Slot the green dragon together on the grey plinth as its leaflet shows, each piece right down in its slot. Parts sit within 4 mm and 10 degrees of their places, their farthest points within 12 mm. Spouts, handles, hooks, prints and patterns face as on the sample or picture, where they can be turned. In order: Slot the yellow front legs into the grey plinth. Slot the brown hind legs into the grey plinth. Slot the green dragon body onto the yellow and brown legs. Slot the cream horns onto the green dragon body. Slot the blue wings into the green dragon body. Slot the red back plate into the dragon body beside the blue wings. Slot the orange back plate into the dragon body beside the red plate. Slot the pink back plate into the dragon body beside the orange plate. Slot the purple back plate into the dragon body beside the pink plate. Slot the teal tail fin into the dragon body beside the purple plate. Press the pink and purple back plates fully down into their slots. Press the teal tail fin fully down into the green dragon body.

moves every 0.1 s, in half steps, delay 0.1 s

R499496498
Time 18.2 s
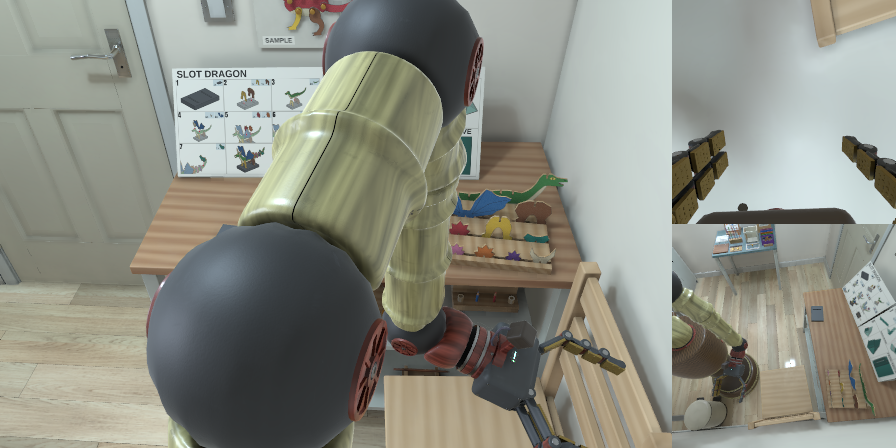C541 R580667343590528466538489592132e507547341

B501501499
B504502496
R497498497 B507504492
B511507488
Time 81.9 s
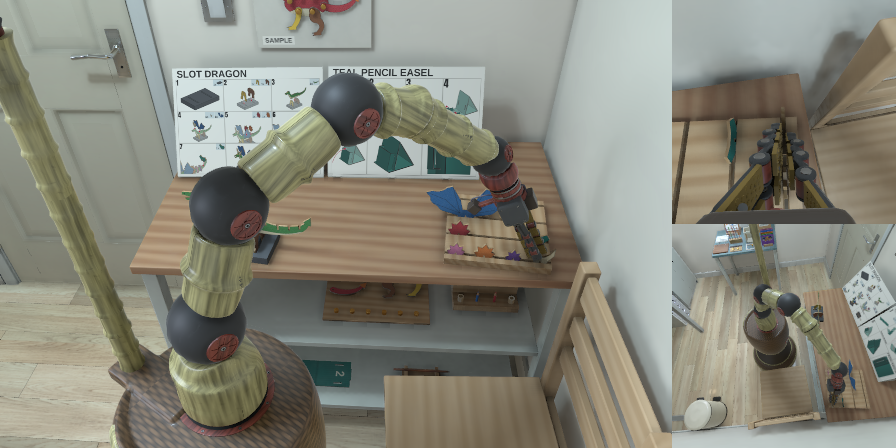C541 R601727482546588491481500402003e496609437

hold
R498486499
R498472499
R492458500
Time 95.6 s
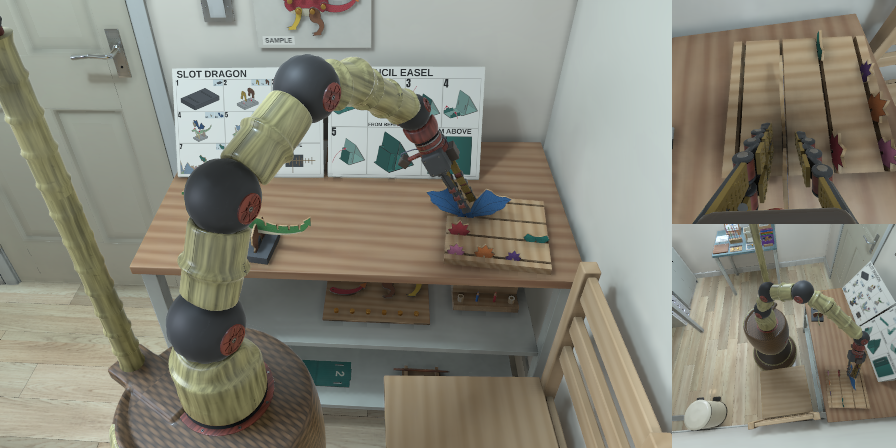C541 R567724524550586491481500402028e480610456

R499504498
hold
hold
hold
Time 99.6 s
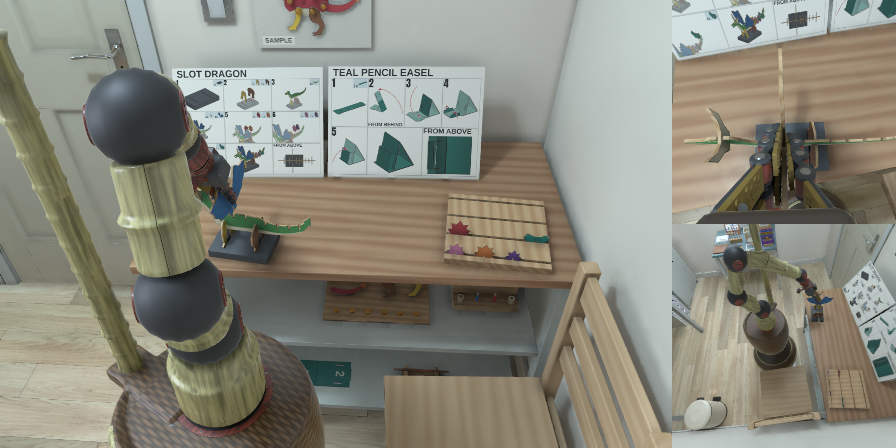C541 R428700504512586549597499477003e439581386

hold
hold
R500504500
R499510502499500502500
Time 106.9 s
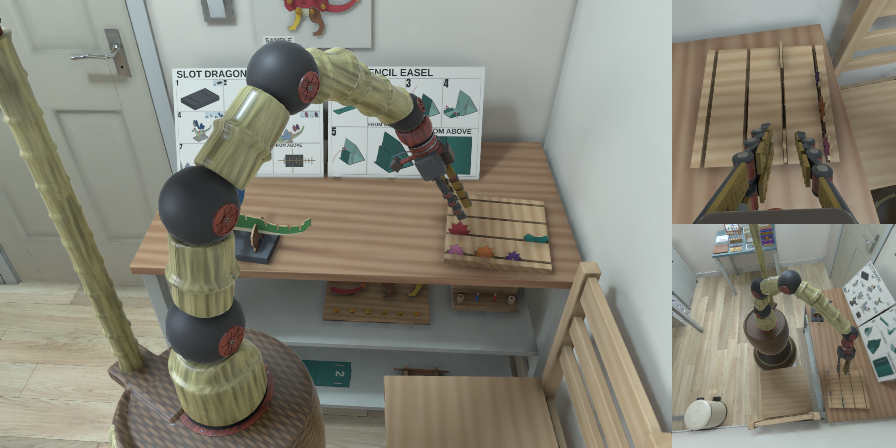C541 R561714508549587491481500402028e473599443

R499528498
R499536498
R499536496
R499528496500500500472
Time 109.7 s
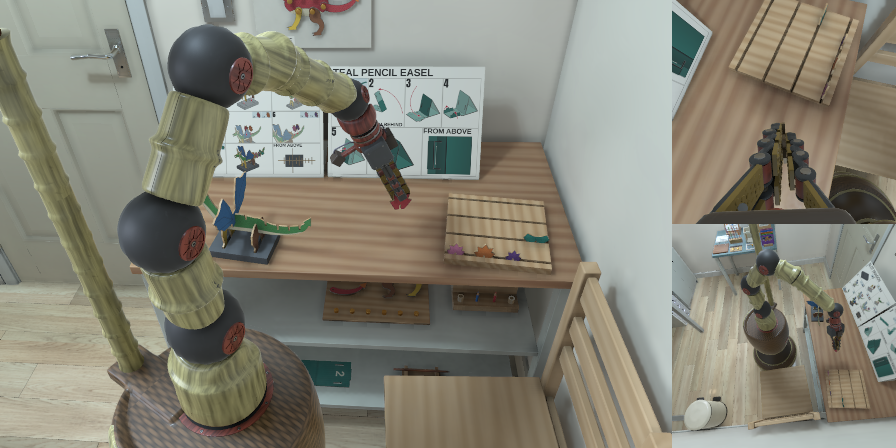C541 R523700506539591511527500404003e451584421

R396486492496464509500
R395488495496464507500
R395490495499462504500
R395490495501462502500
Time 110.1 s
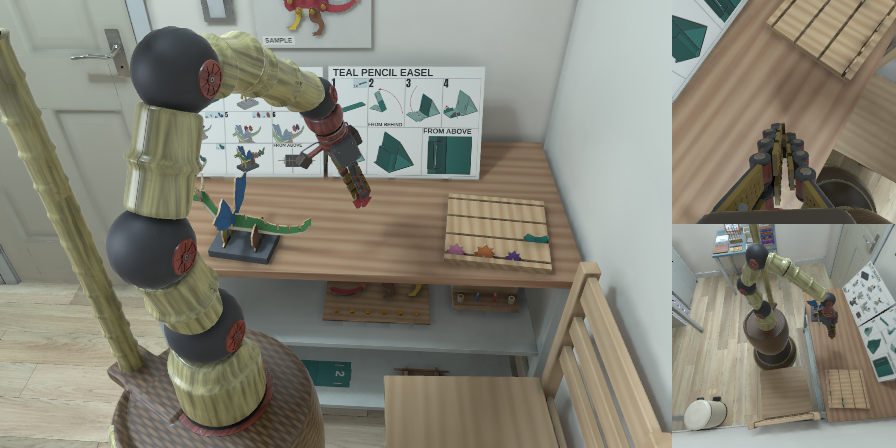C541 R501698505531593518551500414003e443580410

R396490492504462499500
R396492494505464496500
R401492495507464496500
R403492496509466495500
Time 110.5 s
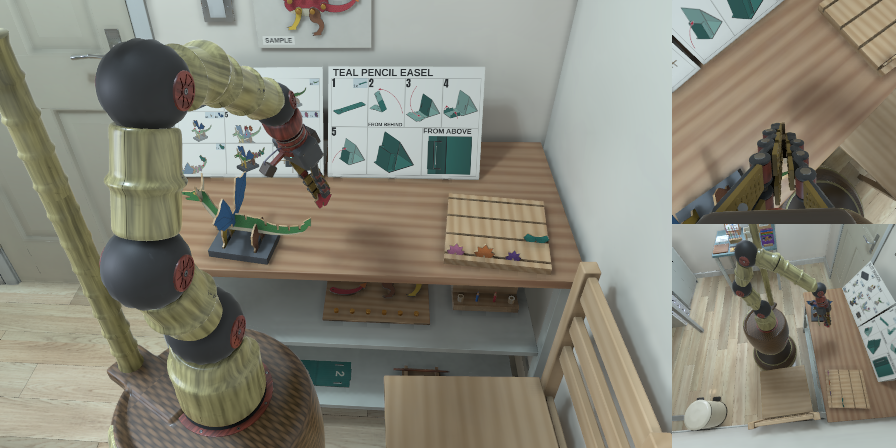C541 R478696504527592528572500431003e437579398

R407494495509466495500
R412494496507468496500
R415496495508470498500
R418498496506470500500
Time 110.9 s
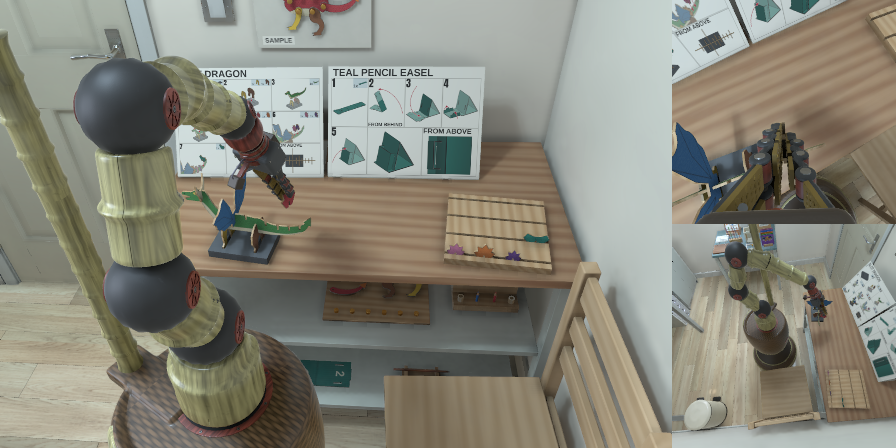C541 R456695504523589540588499452003e436580385

R422500495506472500500
R428502496504474501500
R438508495502476501500
R449512496501482502500
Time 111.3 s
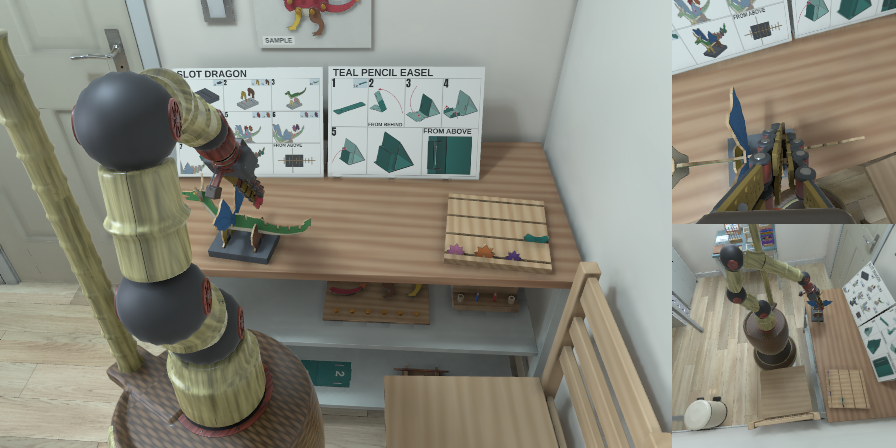C541 R442695503516587547595500468003e438581382

R468516499501490502500
R487514499
R497508497500498500500
R501500496
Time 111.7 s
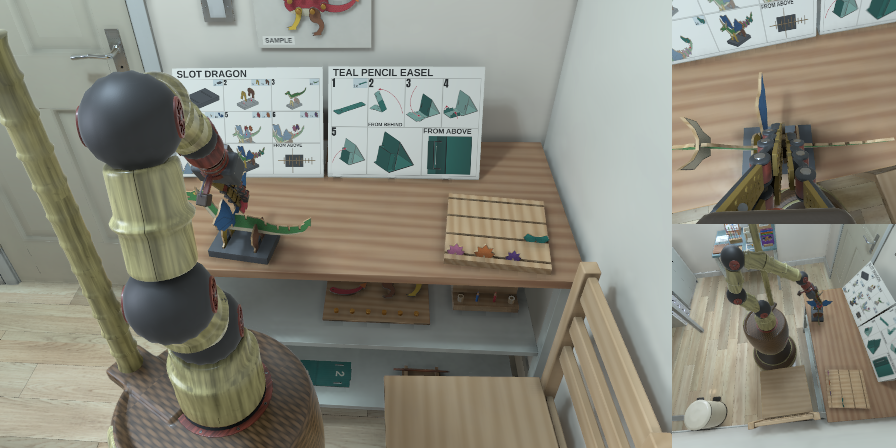C541 R435698503512587549597500476003e438581383

hold
hold
R499504498
R499512498501500502500
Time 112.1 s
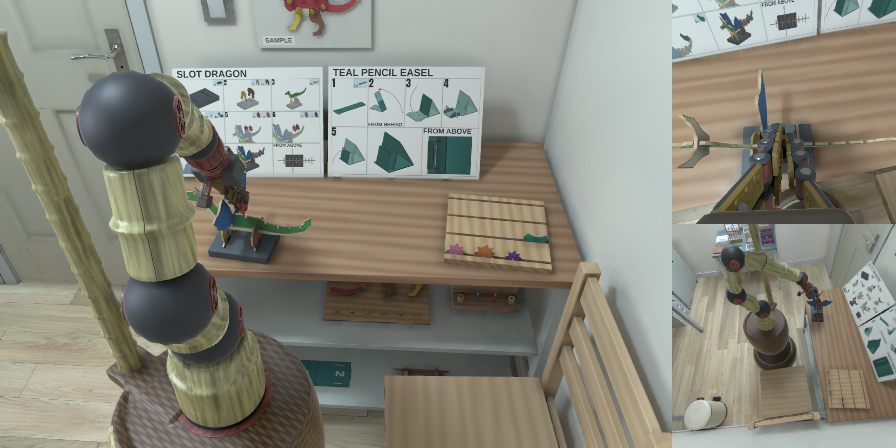C541 R435699503512587549597500477003e438581383

R501514498
R501514498
R501512498
R501508498
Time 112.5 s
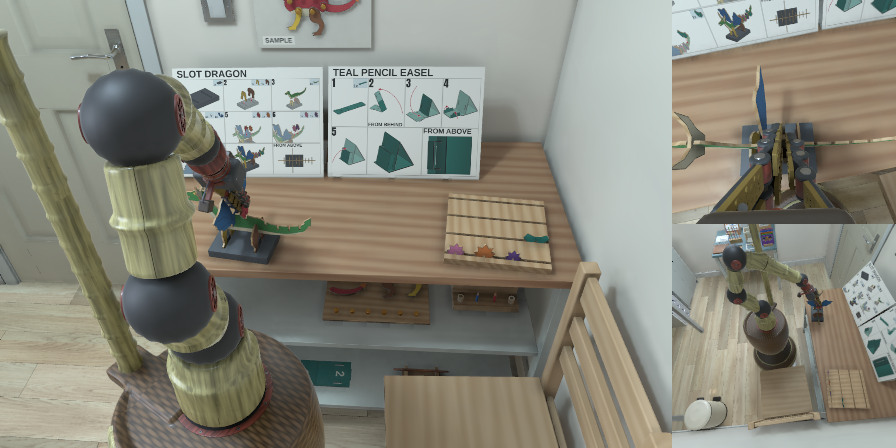C541 R435702503511587549597501477003e438581385

hold
R501500498
hold
hold
R499504498
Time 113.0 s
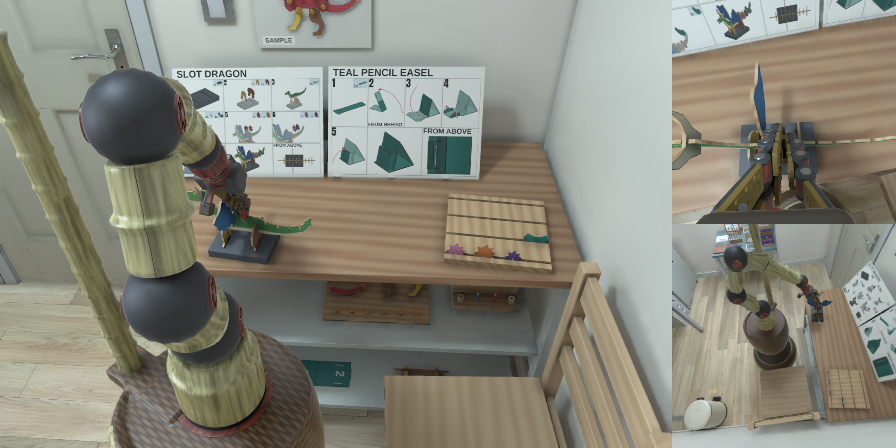C541 R435704503511587549597501477003e438582386

R499510498
R499514498
R499514498
R501514498
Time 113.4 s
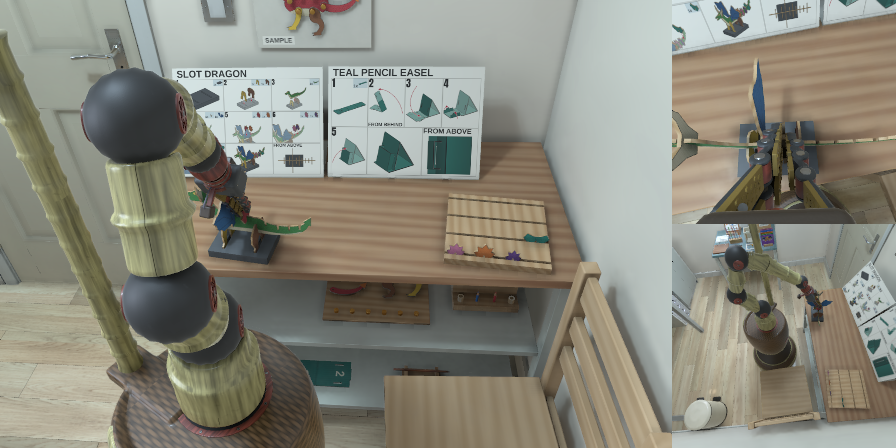C541 R435706503511587549597501477003e438582388

R501510498
R501506498
hold
hold
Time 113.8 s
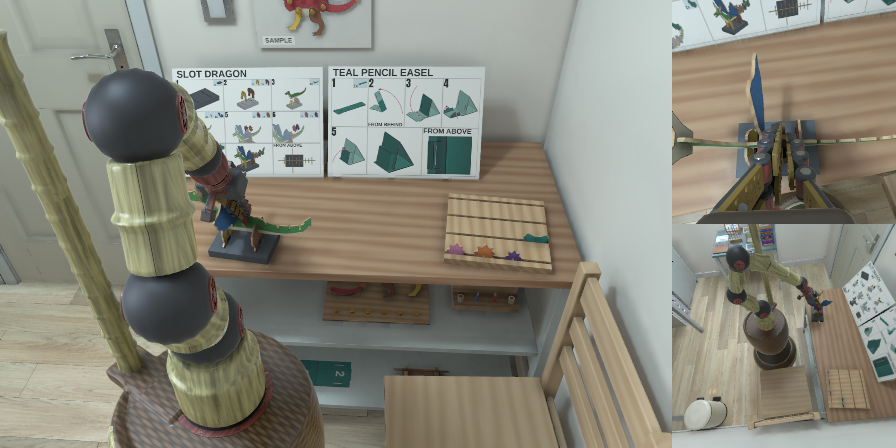C541 R435708503511587549597501477003e437583389

R501502498
R501498496500500500510
R501498496500500500504
hold
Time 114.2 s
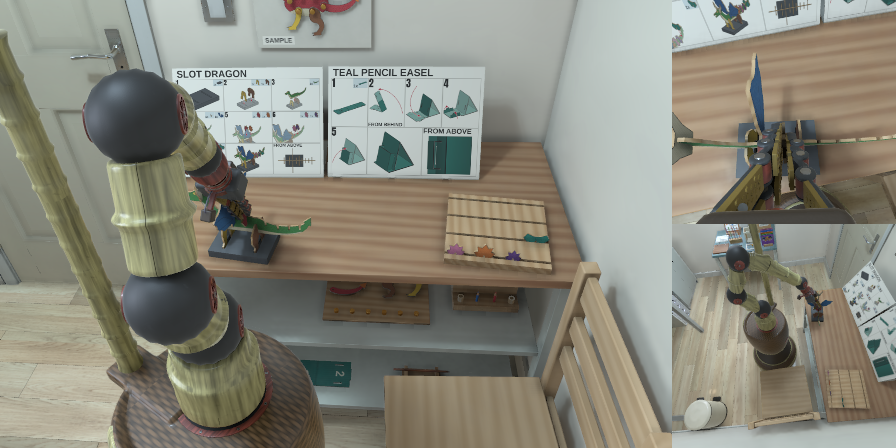C541 R435708503511587549597501477003e437583388

hold
hold
hold
hold
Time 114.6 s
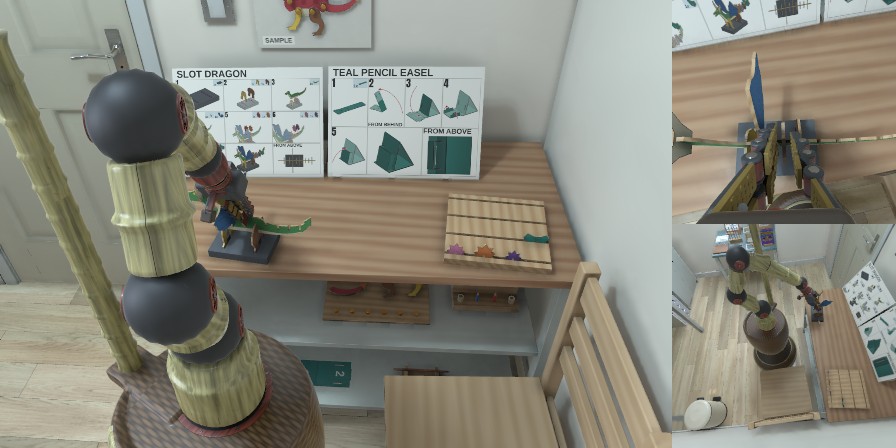C541 R435708503511587549597501477013e437583388

hold
R499496498
hold
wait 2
R501486498
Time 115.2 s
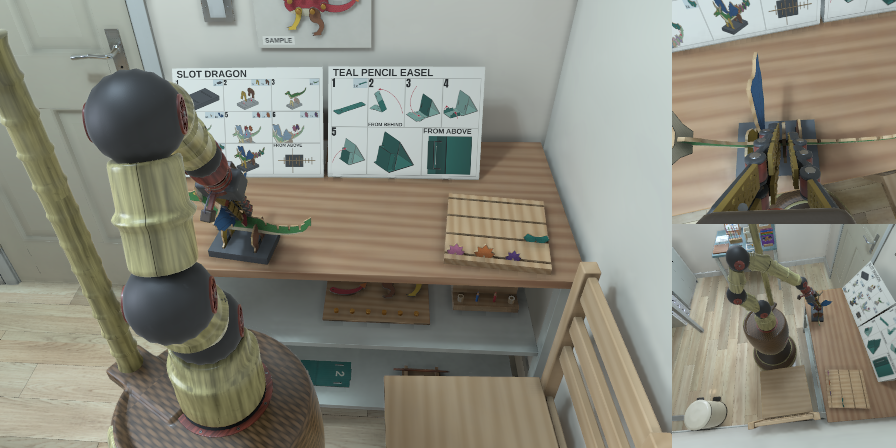C541 R435708503511587549597501477010e437583388

R501474498
R503462497502502499500
R510456497500504500500
R534460494500512500500
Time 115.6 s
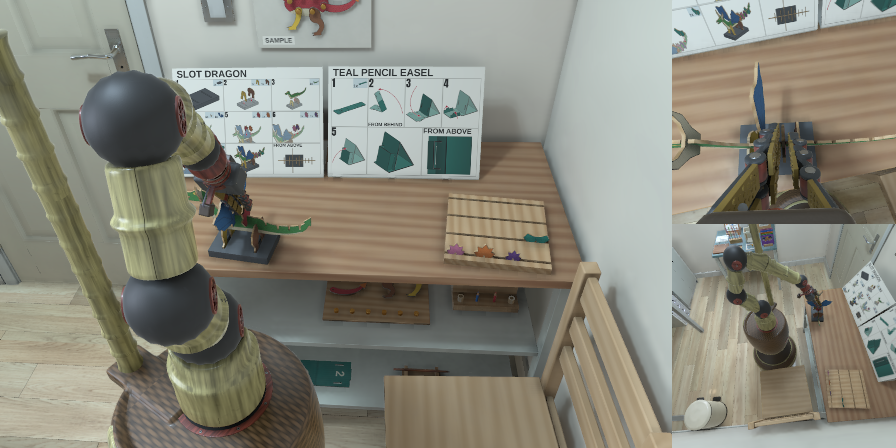C541 R435703503512586549597501476010e438582385

R562470493498520501518
R588480489496528501500
R604486487494534502500
R610492485492536502500
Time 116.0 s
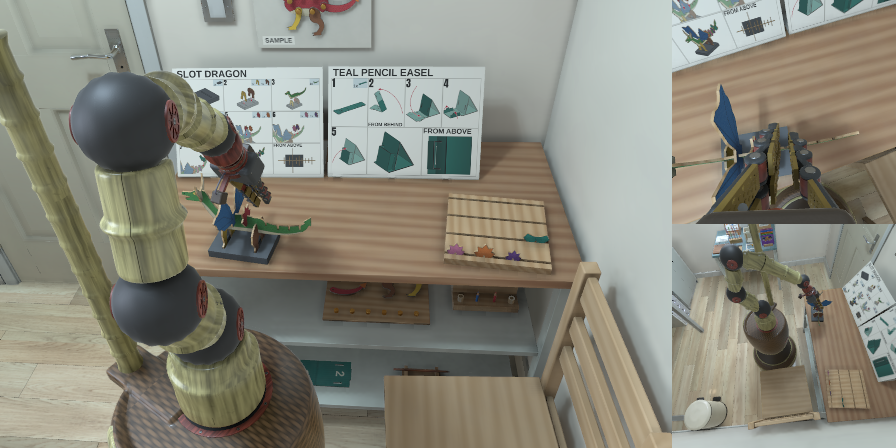C541 R450697501518588545592501461012e437581382

R612498485490536503500
R612500485489536505500
R614500484489538505500
R612500485491538505500
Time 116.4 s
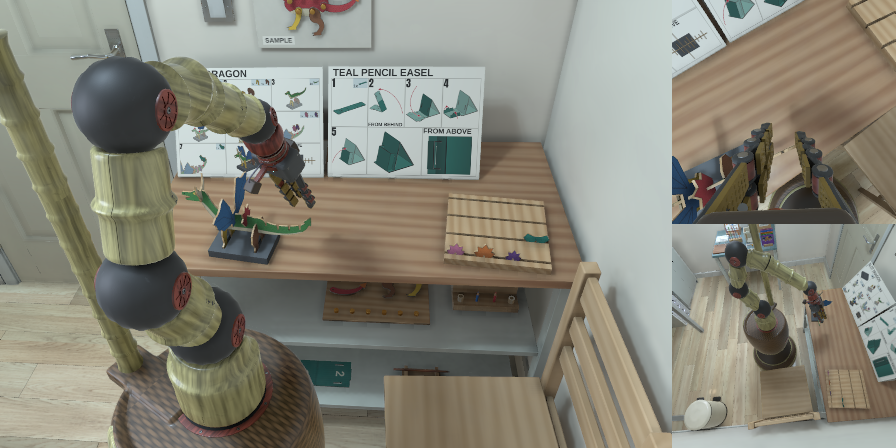C541 R476697498524592531577501436028e435579391

R612502485493538504500
R612504483495536504500
R612506483496536501500
R610504485499536498500
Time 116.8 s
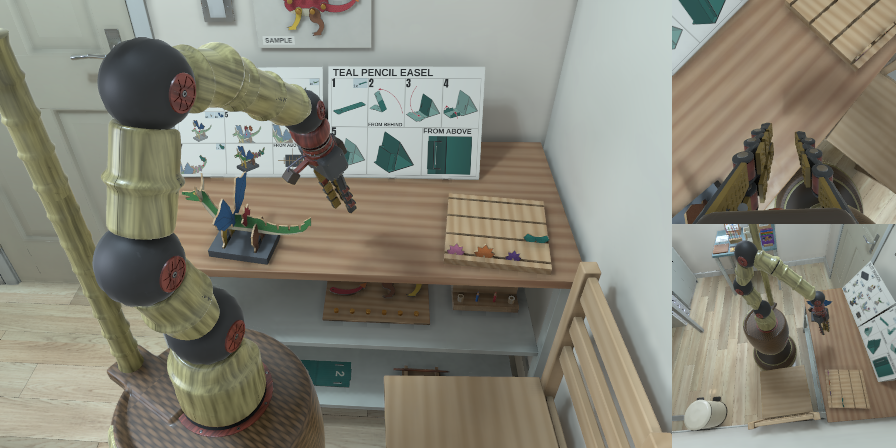C541 R497698496526594521560501420028e438579400

R610504485501536496500
R608506486502536493500
R604506487502534491500
R600506486501532489500
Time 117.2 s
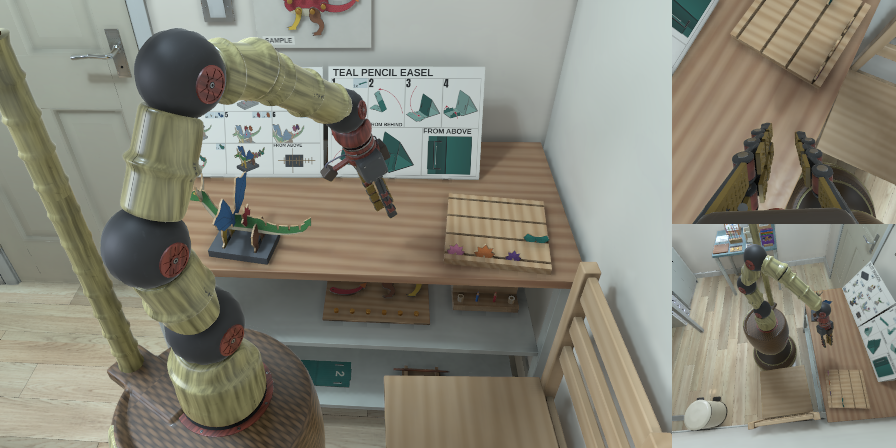C541 R520700494532593514538501407028e446580409

R598508486502532487500
R594508488502532487500
R590508489502530487500
R588510487501528489500
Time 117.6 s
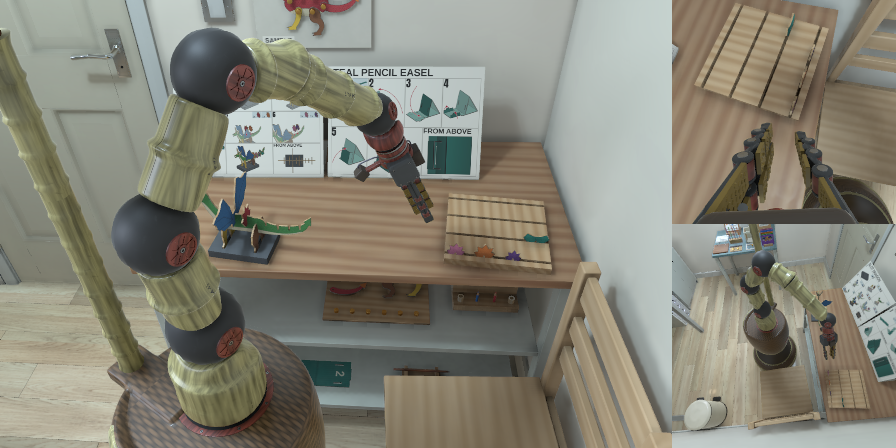C541 R540702491541591507516500401028e454583417

R584512488501526489500
R578512490499526490500
R574514489500524492500
R568518489500522494500
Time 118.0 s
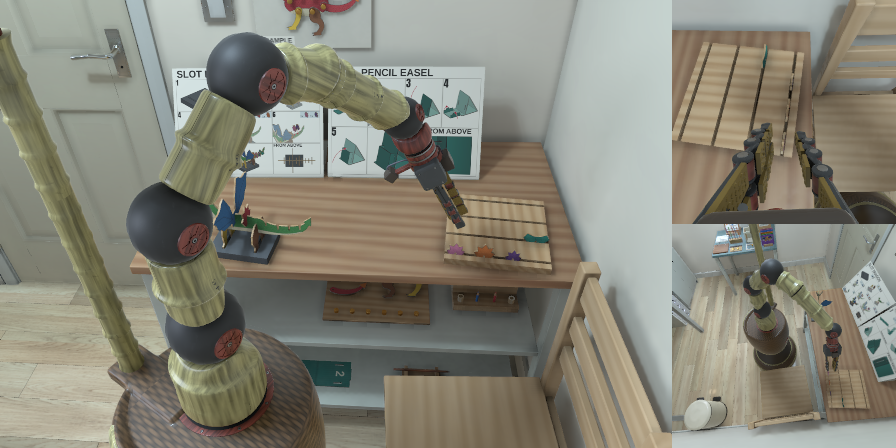C541 R560706489547588497494500400028e465589426

R562522491501520496500
R550526494499516496500
R538528495499512498500
R522524496501508498500
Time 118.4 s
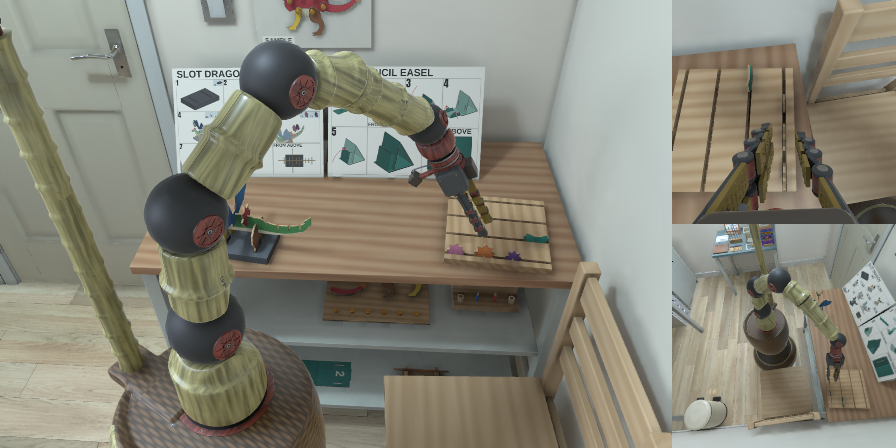C541 R570711488548587491483500401028e472594431

R508516498
R499506498
hold
hold
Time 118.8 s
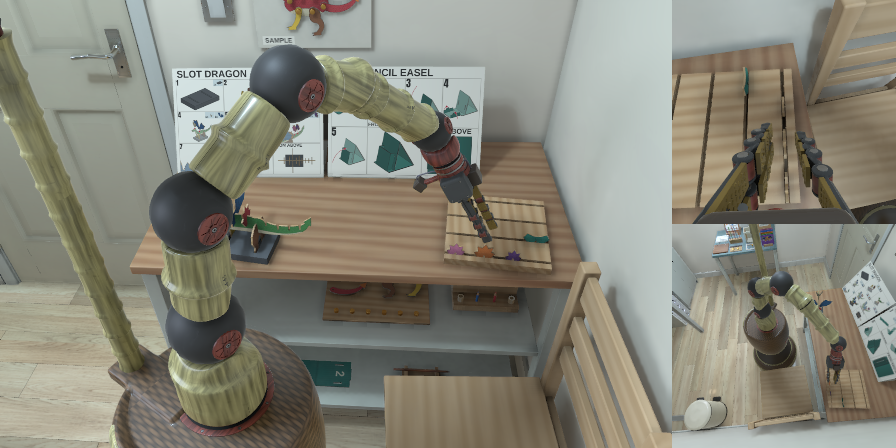C541 R572714488549587491481501402028e475596433

R498498499
hold
R496498499
hold
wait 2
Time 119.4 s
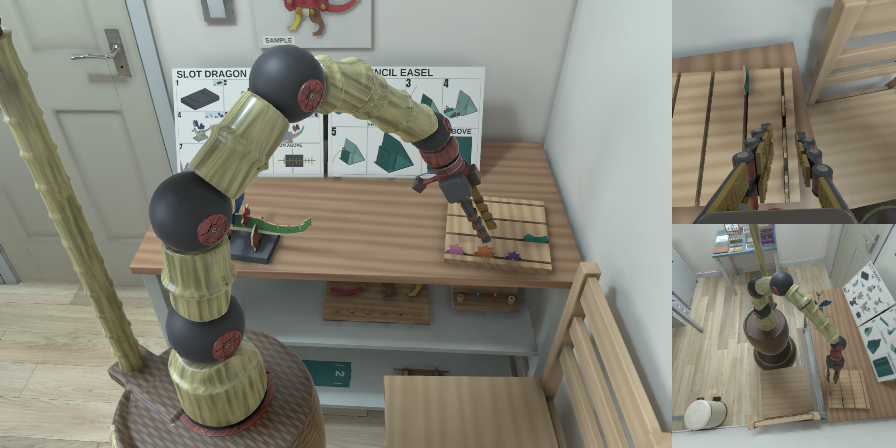C541 R572714488549587491481500402028e475596433

R499504498
R499512498
R499524498
R499532498
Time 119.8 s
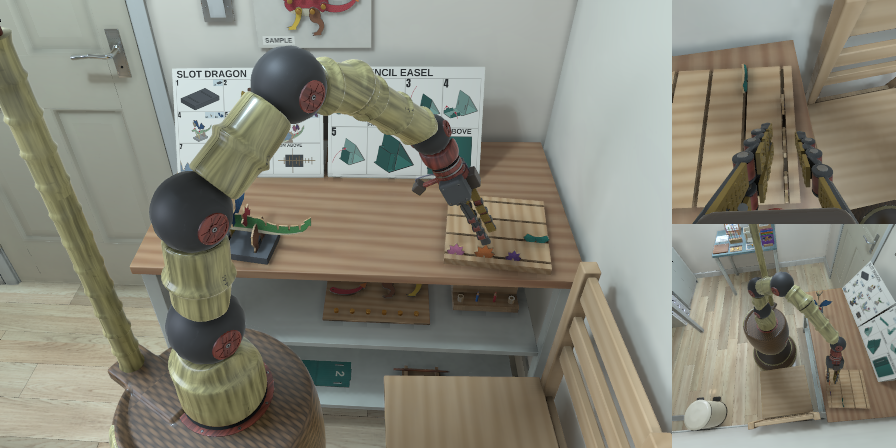C541 R572716488549587491481500402028e475597433

R499530498
R499522498500500500472
R499514498
R499510498
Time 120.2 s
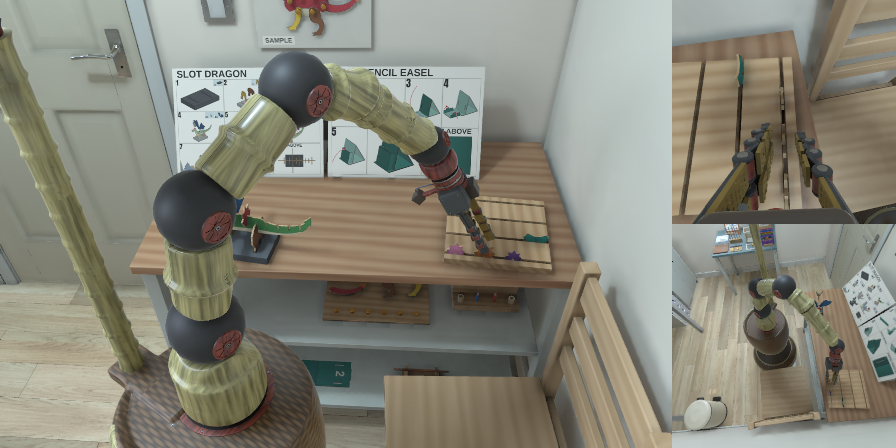C541 R572723488548587490480500402028e477600435

hold
hold
hold
hold
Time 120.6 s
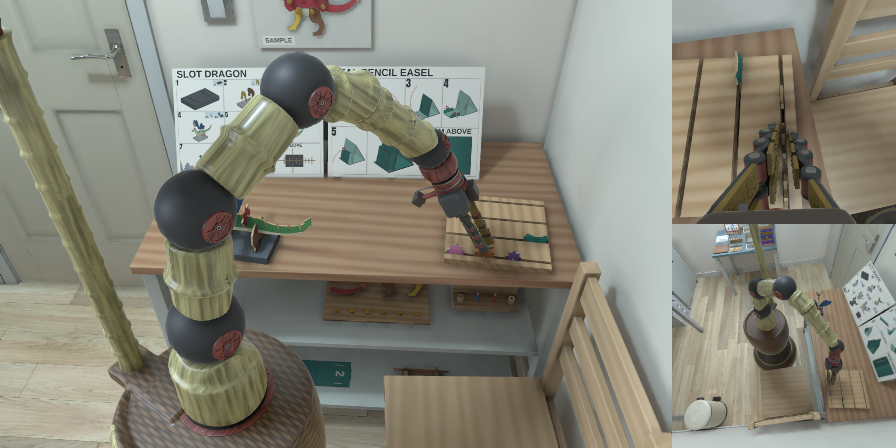C541 R572724488548587491481500402007e478600436

hold
hold
hold
hold
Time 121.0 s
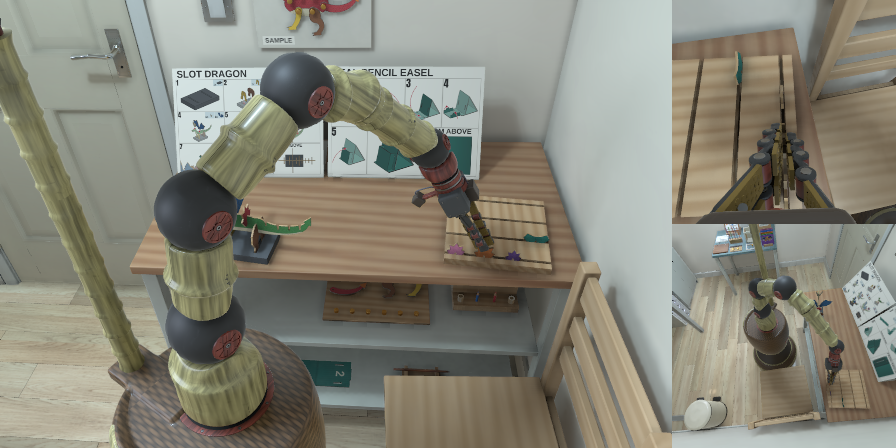C541 R572724488548587491481500402003e478600436

R500496500
hold
hold
R499486498
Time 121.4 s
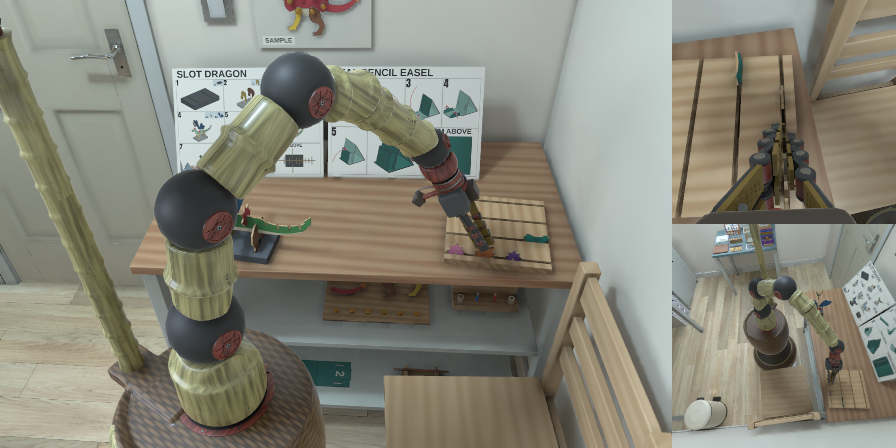C541 R572724488548587490480500402003e478600436

R498474499
R496460499500498500500
R487450499500496500500
R467438501500488500500
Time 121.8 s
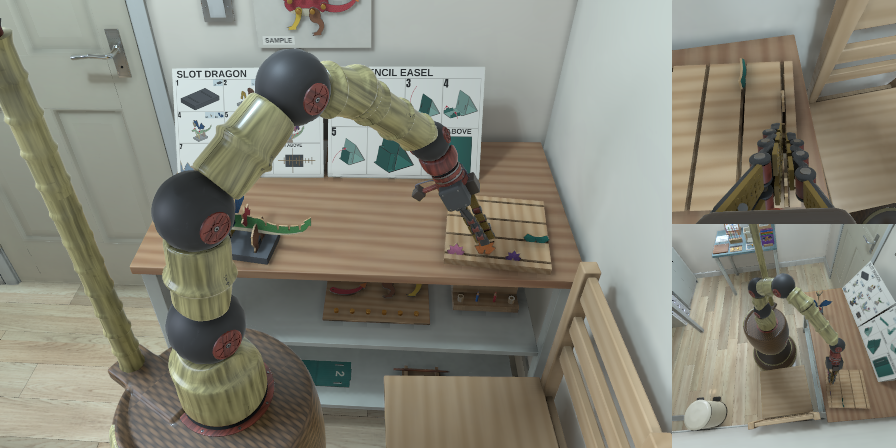C541 R571717488549587491482500402003e475597433

R443430504501480502500
R421432506499474504500
R407444508500468508500
R403458509499466511500
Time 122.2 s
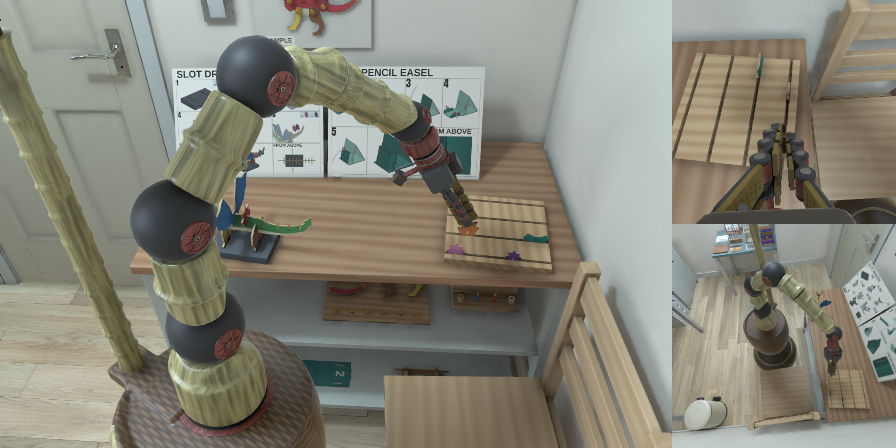C541 R558705489548588499497500400003e466590426

R401464510498464513500
R400472508498464515500
R399474510498464515500
R398476508496464514500
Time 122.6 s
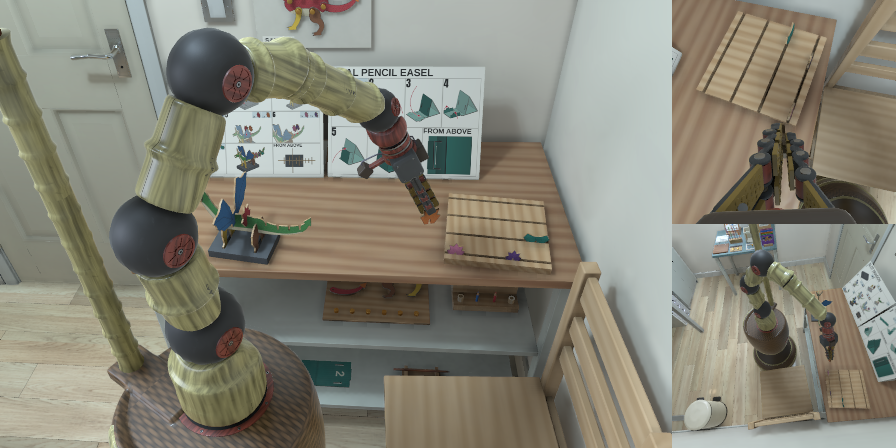C541 R537698491540591510523500403003e453583416

R396478509496464514500
R396482509497464511500
R396484509498464507500
R395484509499462504500
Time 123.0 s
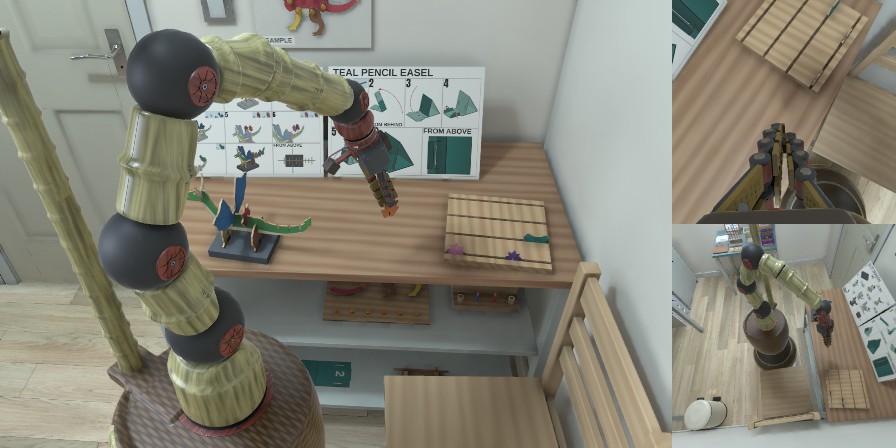C541 R515694493531594516548500412003e444579407

R396484509501462502500
R400486508502464499500
R404490507504466499500
R407492508508466498500
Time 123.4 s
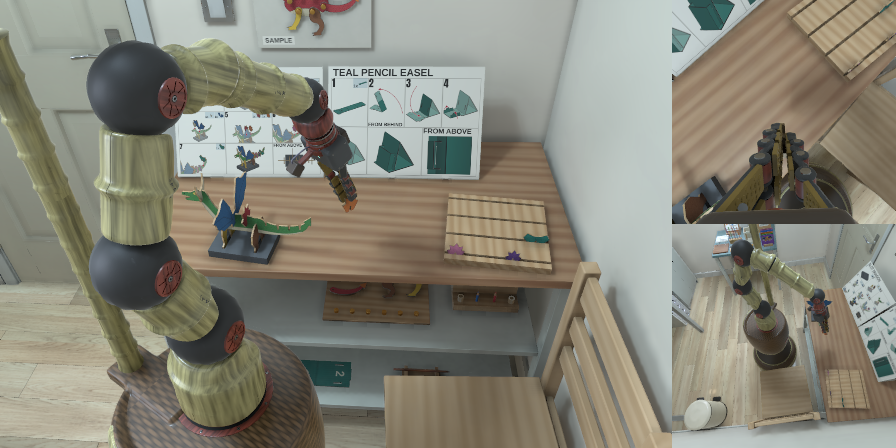C541 R494691495526593524569499428003e437578396

R410492507507468496500
R414494506507468496500
R419496507508470498500
R421500506508472498500
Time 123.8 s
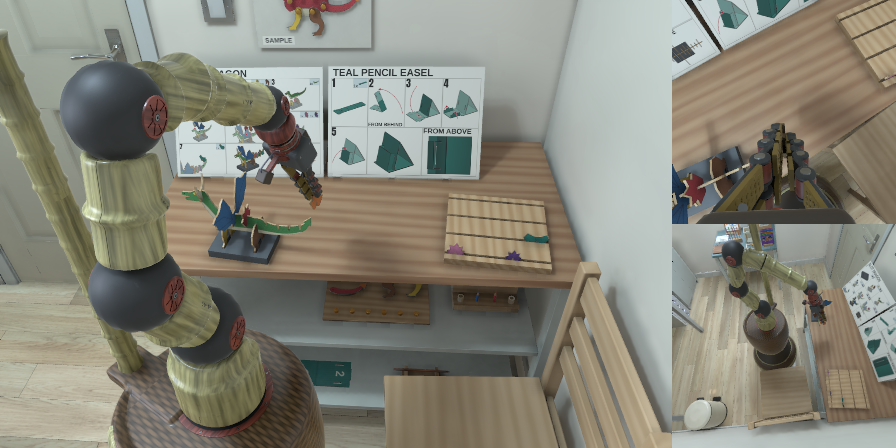C541 R475690497523591535584499446003e433579385

R423502506508472498500
R424506505506472500500
R429508506504474501500
R435516506504476501500
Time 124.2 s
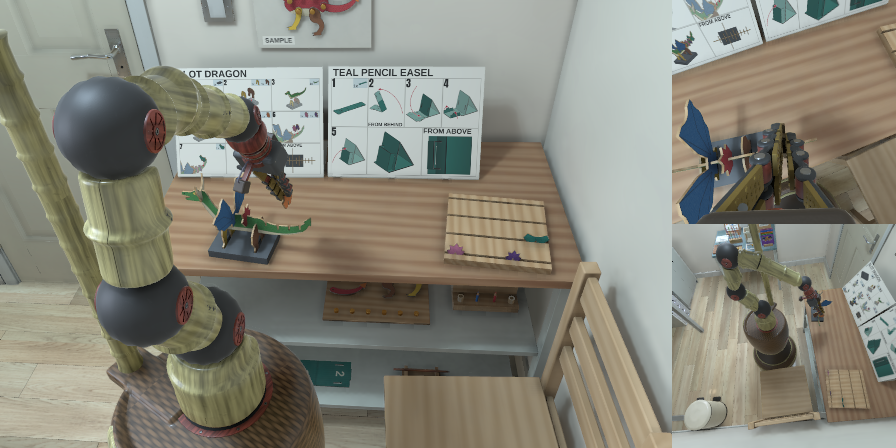C541 R459691498518588543593500463003e434580378

R441522504502478501500
R455530502501482502500
R469536501501488502500
R483530499
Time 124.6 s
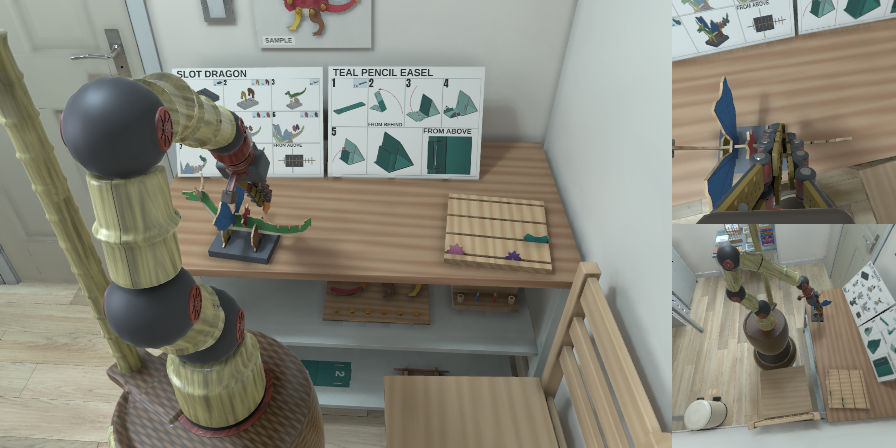C541 R448697500511588546597500477003e436580379

R495518497
hold
R501500498
hold
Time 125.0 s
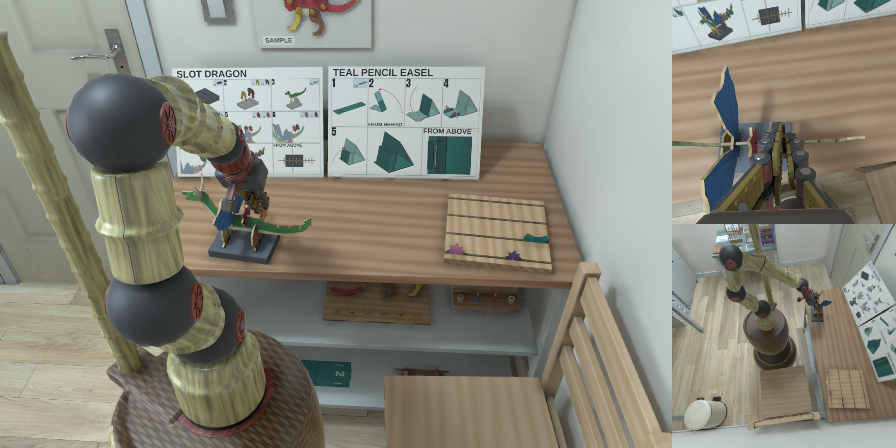C541 R447701500510588547597501478003e436581381

R499498498
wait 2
R499502498
R499508498501502498500
R499512498
